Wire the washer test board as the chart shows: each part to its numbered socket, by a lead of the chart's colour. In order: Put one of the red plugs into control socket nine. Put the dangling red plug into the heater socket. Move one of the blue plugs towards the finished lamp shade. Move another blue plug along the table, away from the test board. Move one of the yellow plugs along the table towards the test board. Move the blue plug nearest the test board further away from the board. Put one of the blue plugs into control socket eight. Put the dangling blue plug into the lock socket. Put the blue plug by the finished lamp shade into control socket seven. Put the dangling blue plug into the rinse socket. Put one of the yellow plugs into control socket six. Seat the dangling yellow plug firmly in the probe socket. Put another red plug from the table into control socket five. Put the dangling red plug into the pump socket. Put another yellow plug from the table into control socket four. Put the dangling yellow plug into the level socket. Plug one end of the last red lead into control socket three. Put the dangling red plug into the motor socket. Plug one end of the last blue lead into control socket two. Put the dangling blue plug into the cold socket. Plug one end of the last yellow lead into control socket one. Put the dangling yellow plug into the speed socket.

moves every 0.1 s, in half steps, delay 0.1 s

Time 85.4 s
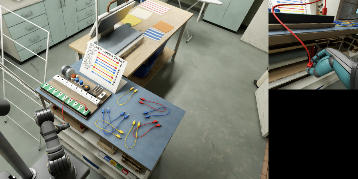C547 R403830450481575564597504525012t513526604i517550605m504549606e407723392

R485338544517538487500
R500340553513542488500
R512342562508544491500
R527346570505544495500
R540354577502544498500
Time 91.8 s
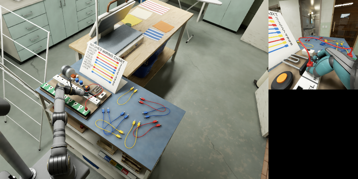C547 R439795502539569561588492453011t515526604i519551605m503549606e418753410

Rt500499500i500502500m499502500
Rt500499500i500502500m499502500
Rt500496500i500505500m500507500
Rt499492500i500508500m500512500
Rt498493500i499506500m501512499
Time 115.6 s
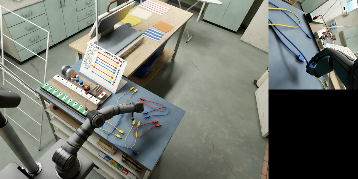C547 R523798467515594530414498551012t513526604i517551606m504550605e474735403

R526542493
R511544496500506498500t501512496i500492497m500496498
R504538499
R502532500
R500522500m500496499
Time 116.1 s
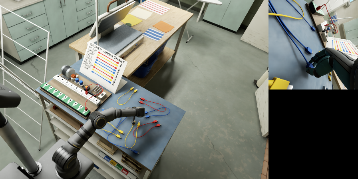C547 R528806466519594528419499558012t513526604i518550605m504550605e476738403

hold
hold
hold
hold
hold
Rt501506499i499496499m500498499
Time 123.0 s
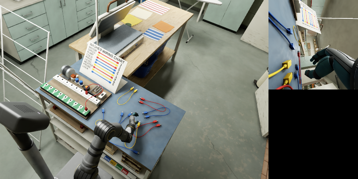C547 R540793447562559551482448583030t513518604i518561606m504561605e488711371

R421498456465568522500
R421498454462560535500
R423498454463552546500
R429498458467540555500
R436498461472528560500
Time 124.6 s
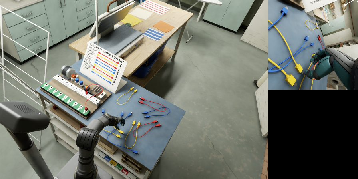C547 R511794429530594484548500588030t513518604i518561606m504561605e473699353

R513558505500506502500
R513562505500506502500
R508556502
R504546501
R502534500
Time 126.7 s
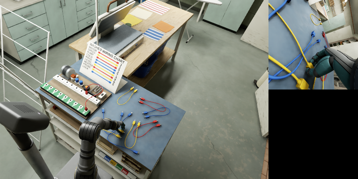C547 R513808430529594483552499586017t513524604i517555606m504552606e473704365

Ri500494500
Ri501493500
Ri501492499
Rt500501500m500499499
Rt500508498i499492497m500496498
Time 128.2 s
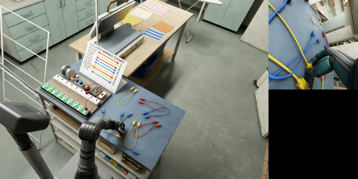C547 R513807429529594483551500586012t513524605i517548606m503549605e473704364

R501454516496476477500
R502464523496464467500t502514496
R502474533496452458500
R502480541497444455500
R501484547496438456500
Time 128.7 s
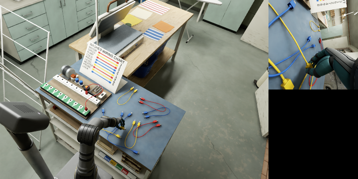C547 R514799433547587487535495593012t513524605i518548606m504549605e472702360

R500486553497434461500t501516495i499489496
R496488560496430467500t502518494m500495498
R493488568493428474500t502520493i498487495
R483488578487426483500m500494498
R475492587479428494500t502519494
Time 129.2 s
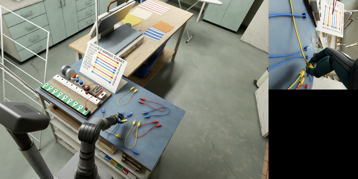C547 R514795445569572512489494599012t513524604i518548606m504549605e473703362

R464496601471432504500t502518494m500494497
R454500611466440516500
R444502619468450530500
R438504618473458546500
R443506605481468555500
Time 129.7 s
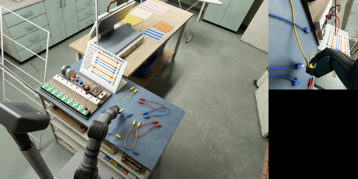C547 R506795466556578527446510584012t514524604i517548606m504549605e484709370

R451510586489476557500
R466518559495484546500
R479530537498490530500
R488538518501494516500
R495542507t501516495i500488495m500496498
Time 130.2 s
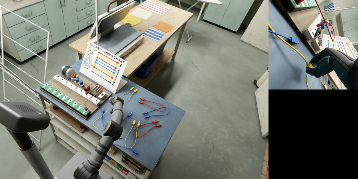C547 R496799482524594526431498573012t514524604i517548606m504549605e501725380

R498540502t501513496i500490496
R500534500502500502500
R500522500m500496499
R502512500t501514496i500490497
hold
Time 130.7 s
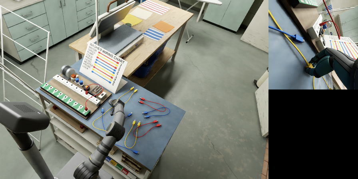C547 R495807483521594527431495572012t513524604i517548606m504549605e503731382

hold
hold
R500498498
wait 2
Rt500507498i499495498m500498499
Rt501500500i500499500m500499500
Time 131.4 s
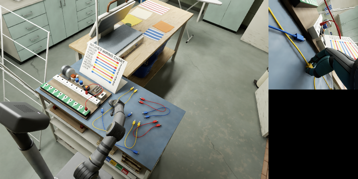C547 R495808483520594527431495572012t513524604i519548606m503549605e504731382

Rt500499500i500501500m500501500
Rt500499500i500502500m500502500
Rt500499500i500502500m500503500
Rt500498500i500503500m500503500
Rt500493500i500511499m500509500
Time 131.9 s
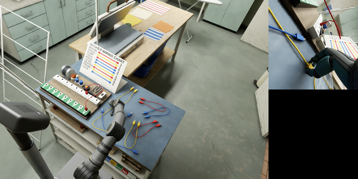C547 R495807483520594527431495572017t513522605i518551606m503552606e504731382

hold
Rt499497500
Rt499501500i499502500
hold
hold
Rt500501500
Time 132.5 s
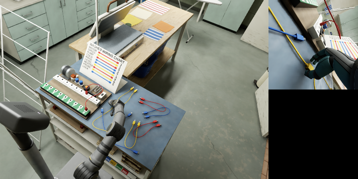C547 R495807483520594527431495572030t513518605i517561606m503561606e504731382

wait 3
R500494500
R500484500
R500468500
R502454498
R502438498
R502426498
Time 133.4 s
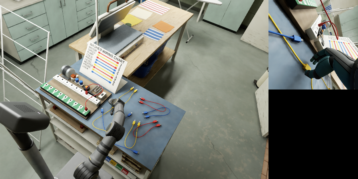C547 R495804483520594527431495572030t513518605i517561606m503561606e503729381

R500424500
R500432500
R500448500
R502464498
R502478498
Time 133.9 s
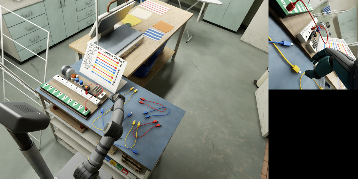C547 R495790483521594527431495572030t513518605i517561606m503561606e500724379

hold
hold
hold
hold
R493500496493488493500
R483504491486474487500
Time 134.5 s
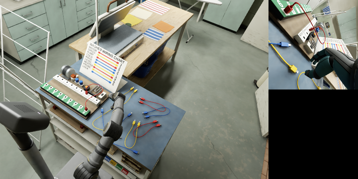C547 R495788483520594527431495572030t513518605i517561606m503561606e500723378

R472506484480458480500
R466508477478446479500
R461510472479438482500
R458510467482432488500
R457514461491428496500
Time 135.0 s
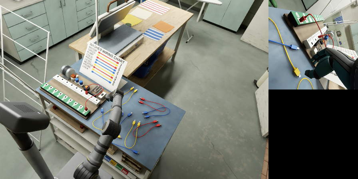C547 R490789480525594522414511550030t513518605i517561606m503561606e498726382

R455514459497426506500
R458516455503430515500
R459516457506436520500
R467514463508448520500
R473512470509460518500
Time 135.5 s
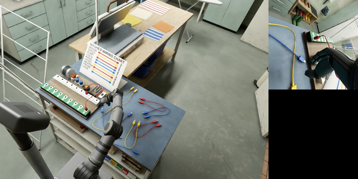C547 R480792472510595529400509503030t513518605i517561606m503561606e501731384

R483508480508474514500
R488504487504482509500
R495502493
hold
R500500498500498502500
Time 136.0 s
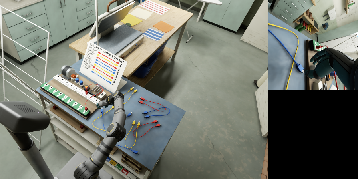C547 R476794468495594534401501483030t513518605i517561606m503561606e504733383

hold
hold
hold
R499518504500498500500
R496538507500496500500
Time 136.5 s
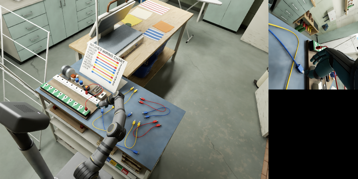C547 R475794468494594534402500482030t513518605i517561606m503561606e505734383

R496556509
R496562509500496500500
R499556506
R500546502
R502532500
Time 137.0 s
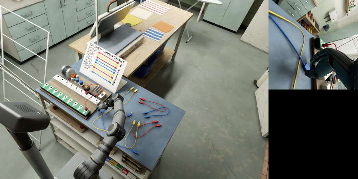C547 R475805470493594533402500479030t513518605i517561606m503561606e504740387

R500522498
hold
R500506500
hold
hold
R502502500i501501500
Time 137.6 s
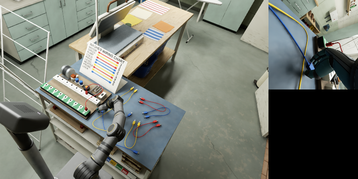C547 R474808470493594533402500479030t513518605i517560605m503561606e504742387

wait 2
Rt500505500i500495500m500494500
hold
Rt500505500i500495500m500494500
Rt500505500i500494500m500494500
Rt500504500i500494500m500494500
Rt500505500i500493500m500494500
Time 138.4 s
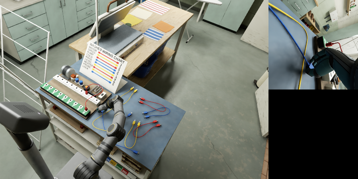C547 R474808470492594533402499479019t513524605i517558606m503553606e504742387

Rt500500499i500492499m500499499
Ri500491499
Ri501492499
Rt500506499i500496499m500497499
Rt501513497i500493497m500495498
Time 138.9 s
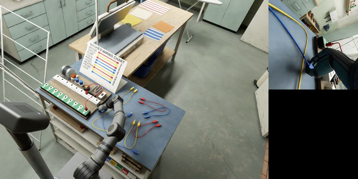C547 R474808470492594533402499479015t513523604i517550606m503551605e504742387

Rt502519495i499490496m500493498
Rt502519494i500488495
Rm501493497
hold
hold
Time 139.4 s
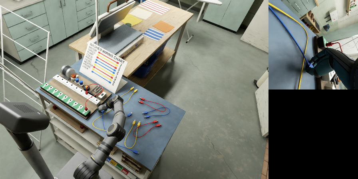C547 R474808470493594533402500479012t513526604i518550606m503550605e504742387

R504488499
R506474499
R517456497498502498500
R534448494498504498500t501513496i498493497m500495498
R566450486498508500500
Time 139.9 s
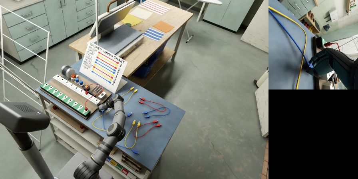C547 R475805470493594533402500480012t513525604i519550605m504550605e504740387

R594458478500512502500
R610474469501514506500
R607490464502514509500
R583510469502510509500
R555526478503506507500
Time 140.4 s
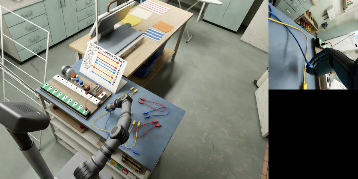C547 R492798466494594534401498487012t513526604i517550605m504550605e510737380

R529538487502504502500
R513542494
R505540497
R502534498
R500522500
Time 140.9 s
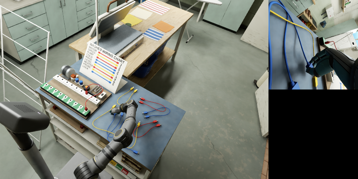C547 R499805463493593535401496490012t513526604i517550605m504550605e515740378

hold
hold
hold
hold
Rt500507498i500496499m500497499
Rt500501500i500499500m500499500
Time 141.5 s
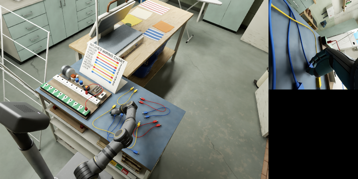C547 R499807463493593535401496490012t513525604i517551605m504550605e515741378

Rt500499500i500501500m500501500
Rt500499500i500502500m500502500
Rt500498500i500502500m500503500
Rt500498500i500503500m500503500
Rt500493500i500507500m500509500
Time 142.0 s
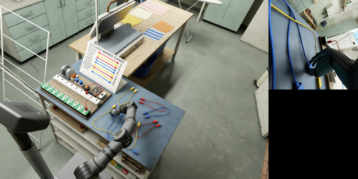C547 R499807463493593535401496490018t513523605i517553606m504553606e515741378

Rt500495500i500507500
Rm500505500
hold
hold
hold
Ri501500500
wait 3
R500494498
R500484498t500501500
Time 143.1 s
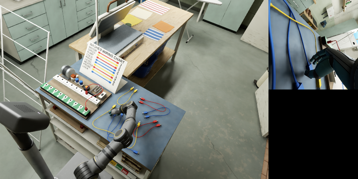C547 R499807463493593535401496490030t513517605i518560606m504560606e515741378

R500470498
R502454500
R502438500
R502426500
R500424498
